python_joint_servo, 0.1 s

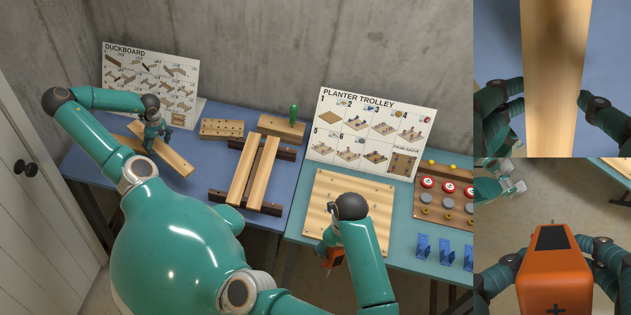R joints 135 102 -89 129 129 -103 84, 255 -301 393, 3 0 -100, 89 -46 2, 35, tips 0 -25 144, 12 27 146, -12 28 146. L joints 76 122 -95 129 -85 61 23, 237 473 126, 0 0 -100, 100 2 0, 45, tips 0 31 145, 12 -31 147, -12 -31 146. Torso joints 488. Base. Camera -256 -487 1483, 40 43 -81, 73 -69 -1
right.servo_j([2.349, 1.787, -1.553, 2.249, 2.243, -1.793, 1.461])
right.gripper.move(0.035)
right.move_thumb(0.000, -0.025, 0.144)
right.move_index(0.012, 0.027, 0.146)
right.move_middle(-0.012, 0.028, 0.146)
left.servo_j([1.325, 2.124, -1.654, 2.257, -1.486, 1.056, 0.397])
left.gripper.move(0.045)
left.move_thumb(0.000, 0.031, 0.145)
left.move_index(0.012, -0.031, 0.147)
left.move_middle(-0.012, -0.031, 0.146)
torso.move(0.488)
base.move(0.000, 0.000, 0.000)

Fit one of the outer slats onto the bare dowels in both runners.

right.servo_j([2.350, 1.785, -1.553, 2.247, 2.244, -1.794, 1.461])
right.gripper.move(0.020)
right.move_thumb(0.000, 0.009, 0.128)
right.move_index(0.012, -0.003, 0.135)
right.move_middle(-0.012, -0.004, 0.134)
left.servo_j([1.349, 1.969, -1.573, 2.284, -1.510, 1.119, 0.471])
left.gripper.move(0.030)
left.move_thumb(0.000, -0.006, 0.128)
left.move_index(0.012, 0.001, 0.136)
left.move_middle(-0.012, 0.000, 0.136)
